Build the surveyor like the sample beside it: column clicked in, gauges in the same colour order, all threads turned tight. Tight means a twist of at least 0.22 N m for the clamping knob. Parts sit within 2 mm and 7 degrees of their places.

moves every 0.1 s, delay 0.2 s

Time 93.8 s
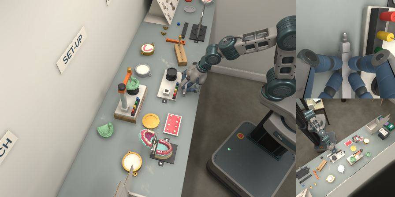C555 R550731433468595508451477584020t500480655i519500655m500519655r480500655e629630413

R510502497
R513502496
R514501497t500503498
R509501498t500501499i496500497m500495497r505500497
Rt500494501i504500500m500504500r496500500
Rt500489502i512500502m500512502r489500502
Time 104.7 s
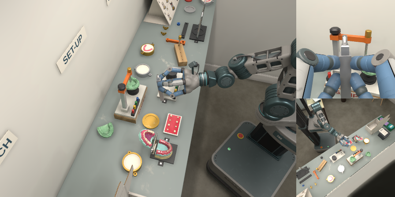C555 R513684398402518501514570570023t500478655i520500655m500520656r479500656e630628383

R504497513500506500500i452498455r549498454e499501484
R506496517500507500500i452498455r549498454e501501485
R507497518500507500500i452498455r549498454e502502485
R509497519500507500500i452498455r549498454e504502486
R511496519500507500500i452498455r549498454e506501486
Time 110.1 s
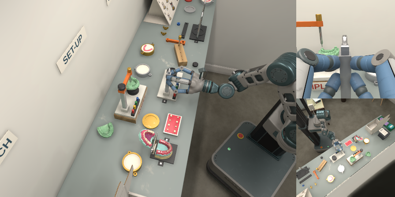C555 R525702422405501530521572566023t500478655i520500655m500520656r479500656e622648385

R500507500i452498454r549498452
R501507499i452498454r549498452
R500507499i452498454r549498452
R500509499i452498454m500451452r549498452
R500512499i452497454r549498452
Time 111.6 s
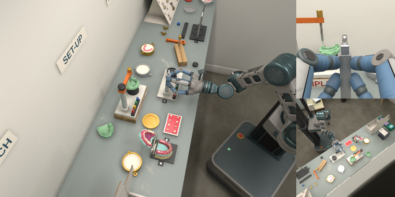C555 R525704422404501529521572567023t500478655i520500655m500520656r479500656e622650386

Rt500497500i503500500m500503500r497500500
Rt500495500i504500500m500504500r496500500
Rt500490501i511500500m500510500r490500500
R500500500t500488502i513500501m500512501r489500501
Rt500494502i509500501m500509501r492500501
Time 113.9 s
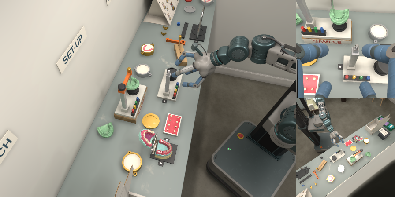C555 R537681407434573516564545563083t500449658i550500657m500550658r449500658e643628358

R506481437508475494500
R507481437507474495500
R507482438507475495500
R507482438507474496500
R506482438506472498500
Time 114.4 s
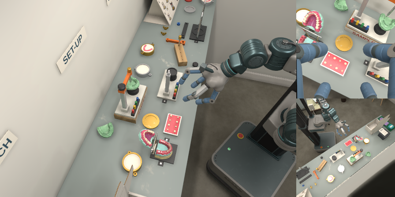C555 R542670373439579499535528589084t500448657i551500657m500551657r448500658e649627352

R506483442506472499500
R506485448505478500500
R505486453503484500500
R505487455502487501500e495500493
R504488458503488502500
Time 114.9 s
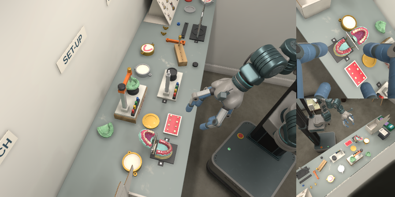C555 R546660340445582483492516598084t500448657i551500657m500551657r448500658e648627351

R505489461503488502500
R504490468503489502500
R501495483501493501500
hold
R500500500
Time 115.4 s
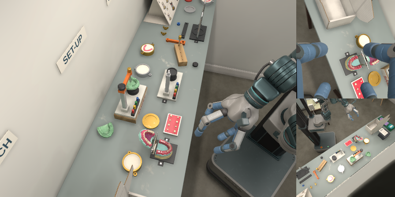C555 R548655322447582477474510596084t500448657i551500657m500551657r448500658e646628348

R500500500
B500500499
B500500489
B500500471
R499500502 B500500454
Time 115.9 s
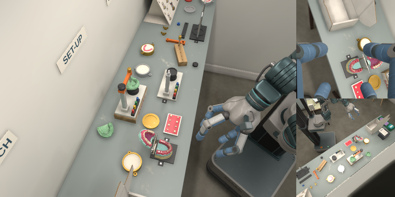C555 R548655322447581476473511596084t500448657i551500657m500551657r448500658e645628349

B500500445
B500500447
B500500457
B500500475
B502500490
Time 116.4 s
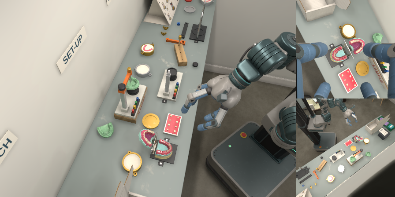C555 R537655351443581487492511599084t500448657i551500657m500551657r448500658e638628358

R501500498 B508500490
B517500477
R498501500 B527499461
R497501502 B536498449
B542498440
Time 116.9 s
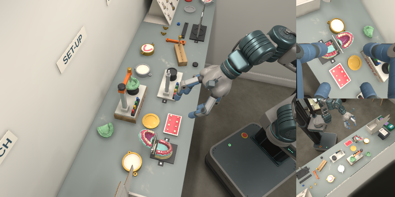C555 R531655357442581490498511599084t500448657i551500657m500551657r448500658e630628359

B547497435
B550497429
B552497428
R500500501 B551497429
B548497432
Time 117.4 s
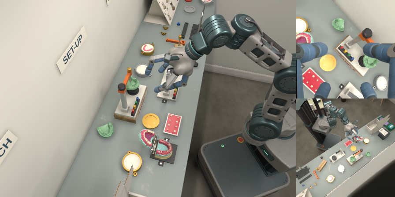C555 R504655388442581505523511597084t500448657i551500657m500551657r448500658e600628365

B543497439
B537498449
B530498461
R501499499 B521499473
B511499486
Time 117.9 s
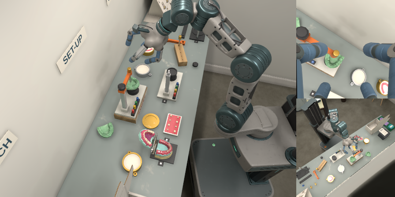C555 R487655421445581518545511589084t500448657i551500657m500551657r448500658e576628376

R501499498
hold
hold
hold
R497492489499498503500 B500500500
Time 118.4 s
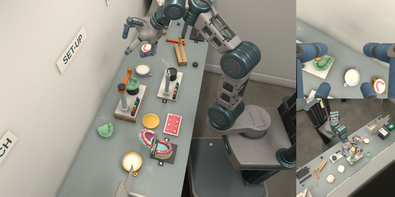C555 R485655426445581520548511587084t500448657i551500657m500551657r448500658e573628377

R494484476497496506500
R490477464496494509500
R486475455495492511500
R481477449498488509500
R476483448504484505500
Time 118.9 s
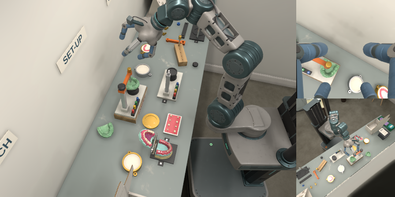C555 R481647415436576513541519589084t500448657i551500657m500551657r448500658e576627377

R469493448513477498500
R466504450520472493500
R467520458521472491500
R472531465519475491500e466513477
R480536473513483490500e470515480
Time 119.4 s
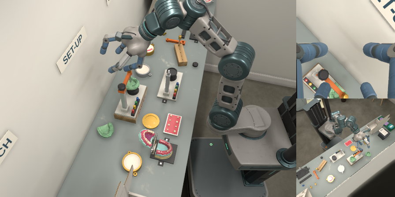C555 R466644388435576502503500600084t500448657i551500657m500551657r448500658e564629374

R485538481507491488500e473515488
R489539487503495488500e476515492
R491540489502497489500e477517491
R494540490502497489500
R495541492502497490500
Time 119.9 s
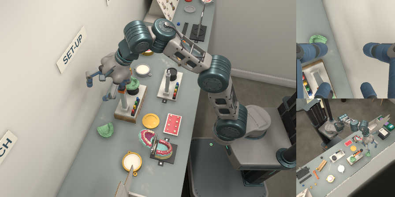C555 R457664376452588501477486596084t500448657i551500657m500551657r448500658e549638367

R495542493502497490500
R495542491502497490500
R494542492502497490500
R495542494502497490500
R495542492501497490500
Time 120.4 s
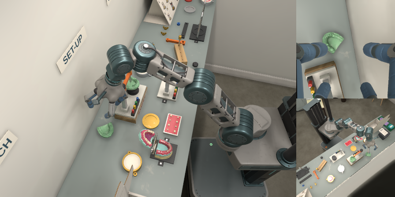C555 R455687371470595502469488594084t500448657i551500657m500551657r448500658e539650363

R495541492501497491500
R495537494501498492500
R497530494501498493500
R498517497
R499506500
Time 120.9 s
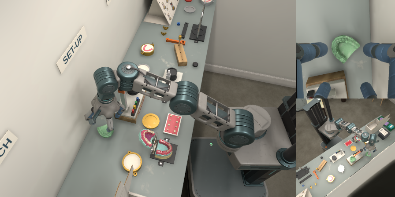C555 R453708367486599503462492592084t500448657i551500657m500551657r448500658e529664362

R501500500500500500500
hold
R499501500
R497510502500499500500
R496520502500498500500
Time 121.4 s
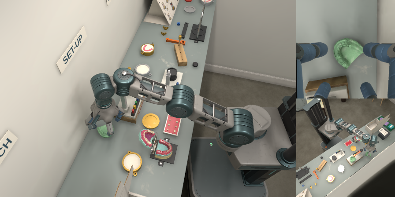C555 R453711367488599503461492592084t500448657i551500657m500551657r448500658e528665362

R494528502500498500500
R494529501
R496527501500499500500
R499523501
R500521500e497522502
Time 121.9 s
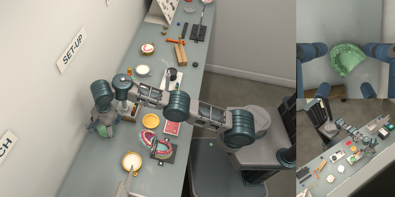C555 R450723367488599503459492591084t500448657i551500657m500551657r448500658e525678363

R500518500
R499511501
Rt500506500i494500500m500494500r506500500
Rt500512500i488500500m500488500r512500500
R500501500t500512500i488500500m500488500r512500500
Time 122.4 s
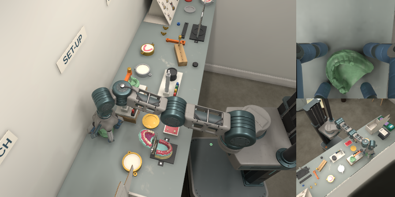C555 R450732368488599503459492591084t500449657i551500657m500551657r449500658e524685363

Rt500502499i497500499m500497499r504500499
Rt500507498i488500497m500488497r513500497
Rt500515495i476500492m500477492r525500491
Rt500520493i469500488m500470488r531500487
Ri473500490r530500488
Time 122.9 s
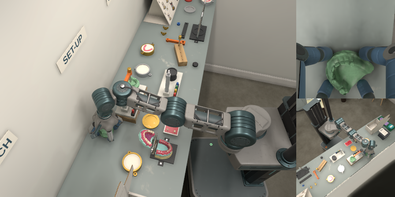C555 R450732368488599503459492591062t500460657i541500657m500540657r458500657e524685363

Ri474500490m500480492r530500488
Ri474500489
Rt500515495
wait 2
R500489501
R501475501
R504463501500499502500
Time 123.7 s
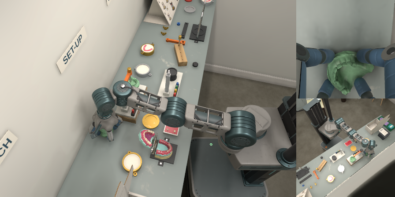C555 R450731367488599503459492591052t500463656i537500656m500534655r460500657e524683363

R508459501500498504500
R513451501501498506500
R517444503501497508500i474499489m499480492r530499488
R520439504501496510500i474499489m499480492r530499488
R520438504501496510500i474498489m499480492r530498488
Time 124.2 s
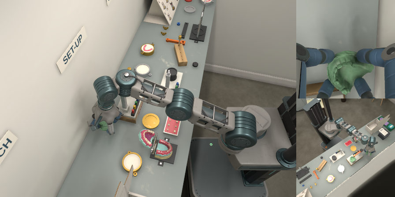C555 R454710368481598504457488590052t500463656i537500656m500534655r460500657e533664362

R520439504501496510500i474498489m499480492r530498488
R520439504501496510500i474498489m499480492r530498488e532459501
R521439504501496510500i474498489m499480492r530498487e532460503
R521440506501496510500i474498489m498480492r530498487e533461505
R526443510501496511500i474498489m498480492r530498487e538466506
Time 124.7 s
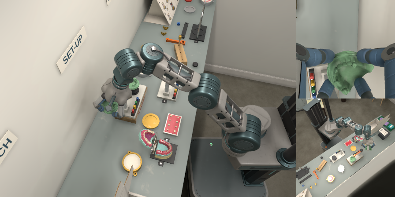C555 R464677370462592504454478586052t500463656i537500656m500534655r460500657e551642361

R530448515502496511500i474498489m498480492r530498487e539472510
R530461517503495507500i474498489m498480492r530498487
R527475519504495503500i474497489m498480492r530497487
R525482521505494501500i474497489m498480492r530497487
R532485525507493499500i474497489m498480492r530497487
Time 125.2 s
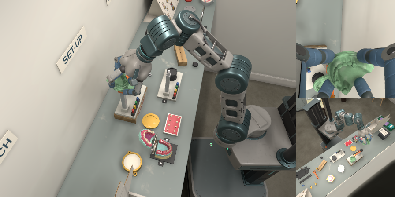C555 R479649378446584505451465580052t500463656i537500656m500534655r460500657e569628367

R542490535509492498500i474497489m498480492r530497487
R547496542509490497500i474497489m498480492r530497487
R549500543509490496500i474497489m498480492r530497487
R549502545510491496500i474497489m498480492r530497487
R548503544510491496500i474497489m498480493r530497487
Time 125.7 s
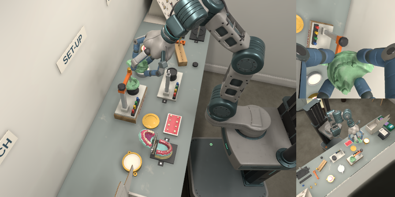C555 R498644393447584509440455566052t500463656i537500656m500534655r460500657e588627389

R546506543510490496500i474497489m498481493r530497487
R545512546510489495500i474497489m498481493r530497487
R540521545508490493500i474497489m497481492r531497487
R532531543505491491500i474497489m497481492r531497487
R522541541501492488500i474496489m497481492r531497487e504500498
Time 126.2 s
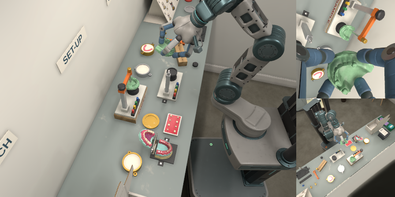C555 R525649419451586516425450543052t500463656i537500656m500534656r460500657e609629400

R514549537497493486500i474496489m497481492r531496487
R506554533495495486500i474496489m497481493r531496487
R500556529495495487500i474496489m497481493r531496487
R497558525495495487500i474496489m497481493r531496487
R498558526495495487500i474496489m497481493r531496487
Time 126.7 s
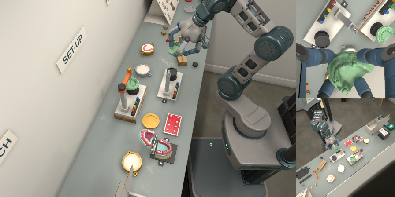C555 R533673437468595507412468535052t500463656i537500656m500534656r460500657e602629395

R499556525495496487500t500516495i474496490m497481493r531496487e474496515
R499553523496496488500i474496489m497481492r531496486
R499546517497497491500i474496489m497481492r531496486
R498537508i474496489m497481492r531496486
R499524502i474496489m497481492r531496486
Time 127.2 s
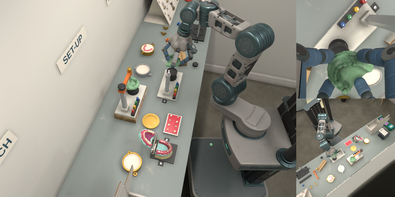C555 R533703450489599494404491528052t500463656i537500656m500534656r460500657e587627404

R499510500502500500500i474496489m497481492r531496486
Ri474496489m497482492r531496486
Ri474496489m497482492r531496486
Ri474496489m497482492r531496486
Ri474496490m497482493r531496487
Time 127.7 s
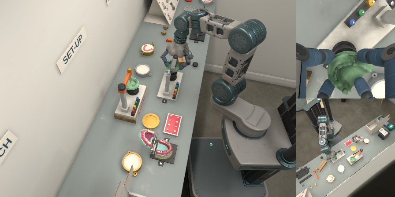C555 R532712451491599494404493528052t500463656i537500656m500534656r461500657e586627405

Ri474496489m497482493r532496486
R500502500499500502500i474496489m497482493r532496486
R500504500499500503500i475495489m497482493r532496486
R501504500499501503500i475495489m497482493r532496486
R500504500499501504500i475495489m497482493r532496486
R500505500499501504500i475495489m497482493r532495486
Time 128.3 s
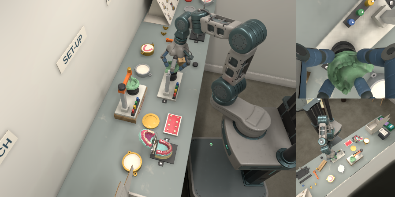C555 R532713451488599493405490528052t500463656i537500656m500534656r461500657e587627405

R501505501499500503500i475495489m497482493r532495486
R501505500i475495489m496482493r532495486
R501505500500500501500i475495489m496482493r532495486
R500505500i475495489m496482493r532495486
R500505500t500511496i482497493m497488495r523497491
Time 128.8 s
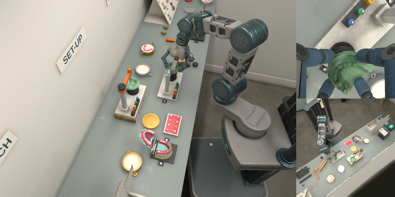C555 R532716451484598492405487529052t500463656i537500656m500534656r461500657e587627406

Rt500503499i495499498m499496499r507499498
R500501500t500499500i501500500m500501500r499500500
Rt500497500i503500500m500504500r497500500
Rt500495500i505500500m500507500r495500500
Rt500488501i511500501m500516501r490500500
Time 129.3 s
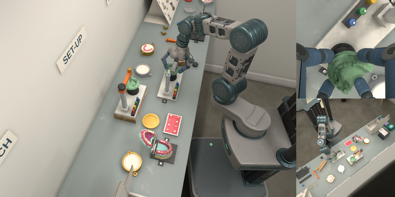C555 R533717451483598492405486529054t500462656i539500656m500535656r459500657e587627406

Rt500490501m500516501r492500500
Rt500494501m500509501r495500501
Rt500498501
hold
hold
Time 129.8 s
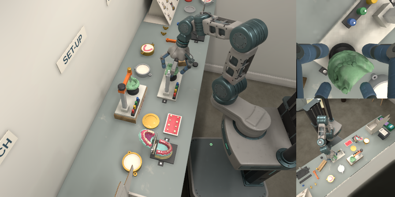C555 R532717451483598492405486529082t500450657i550500657m500551657r449500658e587627406

hold
R500487500
R500474500t500506500i494500500m500495500r506500500
R501466502t500512500i488500500m500489500r512500500
R501463505502499501500t500512500i488500500m500488500r513500500
R503459511511498505500t500512500i488500500m500489500r513500500
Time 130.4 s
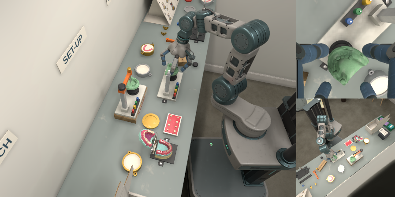C555 R533708452483598493405486529072t500455658i545500657m500547657r454500658e589627405

R505454517520496509500t500512500i488500500m500489500r513500500
R507449522526495510500t500505500i494500500m500489500r506500500
R508449530528494510500t500504500i495500500m500496500r505500500
R509456540527492506500t500502500i497500500m500496500
R512466549525489501500t500506498i493500498m500494498r509500497
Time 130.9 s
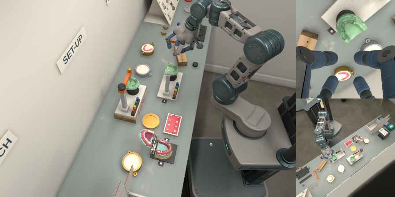C555 R535683463468591525407465513042t500469658i531500657m500531657r469500658e599629390

R512478557520487495500t500501500i498500500m500498500r501500500
R513489561516485490500
R513501563514484486500m500501501
R512511561513485486500
R511520553507486487500
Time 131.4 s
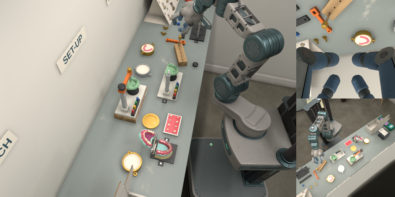C555 R542672493468582547406476477038t500472657i528500657m500528657r472500658e596628399

R509526545501488488500
R507532537493491490500
R505536530487493492500
R504538526485494493500
R504540523485495493500
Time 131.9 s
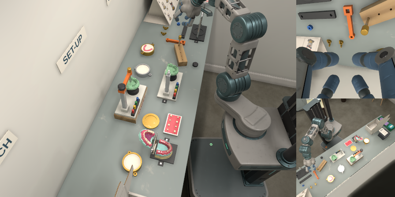C555 R546687516476590537410493458038t500472657i528500657m500529657r472500658e590629425

R503542519485495493500
R503542517486495494500
R503537516487495496500
R502530512489496497500
R502519507494497498500
